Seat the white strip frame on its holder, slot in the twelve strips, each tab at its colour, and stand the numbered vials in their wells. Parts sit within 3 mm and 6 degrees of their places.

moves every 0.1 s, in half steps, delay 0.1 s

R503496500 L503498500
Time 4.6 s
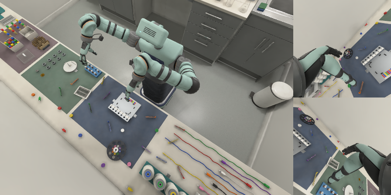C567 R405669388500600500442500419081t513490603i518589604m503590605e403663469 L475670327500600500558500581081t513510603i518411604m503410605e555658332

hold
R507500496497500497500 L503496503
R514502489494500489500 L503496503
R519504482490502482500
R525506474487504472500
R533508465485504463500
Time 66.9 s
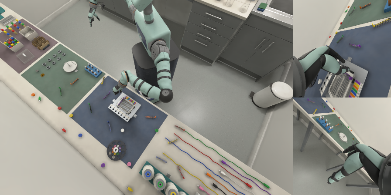C567 R379706519500600500438500422061t513490603i513589603m505537562e446679585 L438731357500600499590500543007t513475605i513446606m505464562e523682328

L474494519500536500500
L477496519500538500500
L475498520501538502500
L474496519501536502500
L476496518500536500500
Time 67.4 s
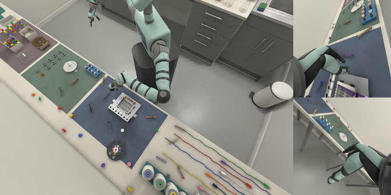C567 R379706519500600500438500422061t513490603i513589603m505537562e446679585 L430731362500600500600500508007t513475605i513446606m505464562e520685328

L476498518500538500500
L474498519500538500500
L475498520501536502500
L477498519501536502500
L476496518500538500500
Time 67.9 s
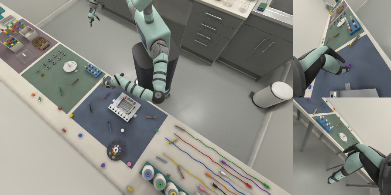C567 R379706519500600500438500422061t513490603i513589603m505537562e446679585 L423731368500600500596500473007t513475605i513446606m505464562e512690329

L476496518500538500500
L474498519500536500500
L474498519500536500500
L476496518500536503500
L477496519500536503500
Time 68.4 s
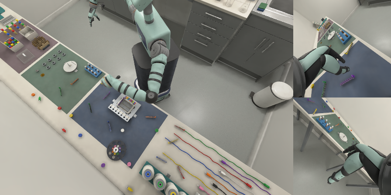C567 R379706519500600500438500422061t513490603i513589603m505537562e446680585 L415731373501600500580500441007t513475605i513446606m505464562e501694331

L475498520500538500500
L474498519500538500500
L476498518500536500500
L476498518500536500500
L474498519498536501500
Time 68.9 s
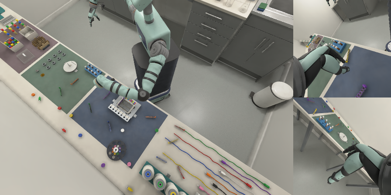C567 R379706519500600500438500422061t513490603i513589603m505537562e446680585 L408731378500600500554500416007t513475605i513446606m505464562e488697336

L475498520498536501500
L477498519500536500500
L476502518500536500500
L476504518500536500500
L477506516500536500500
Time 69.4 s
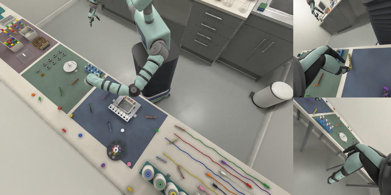C567 R379706519500600500438500422061t513490603i513589603m505537562e446680585 L400732384501600500521500402007t513475605i513446606m505464562e474697344

L480508517500536503500
L486510511500530503500
L494512505500522500500
hold
L503500500498504501500
